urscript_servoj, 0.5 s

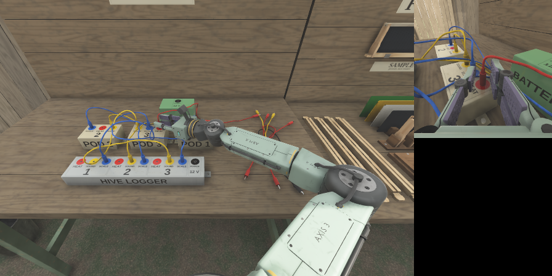R joints 58 90 -97 108 -24 10 -70, 823 178 93, 50 85 -17, 86 -50 0, 26. Torso joints 613. Base. Head 0 40. Camera 241 0 503, 77 0 -64, 0 -100 0
servoj([1.0075, 1.5714, -1.6904, 1.8907, -0.4123, 0.1665, -1.2227])
rq_move(200)
set_torso([0.613])
set_base([0.000, 0.000, 0.0000])
set_head([-0.0004, 0.6996])

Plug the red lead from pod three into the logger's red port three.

servoj([1.1684, 1.6105, -1.6271, 1.9583, -0.3951, 0.2750, -1.2741])
set_torso([0.617])
